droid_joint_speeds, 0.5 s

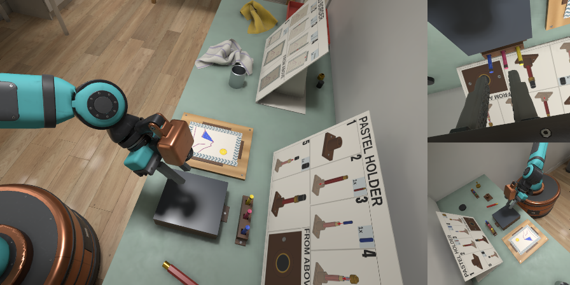R joints -37 -4 115 -44 41 67, 643 312 164, 70 -4 -71, 6 100 0, 24. Camera 735 85 662, -8 55 -83, 96 27 9

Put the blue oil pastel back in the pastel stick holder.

done
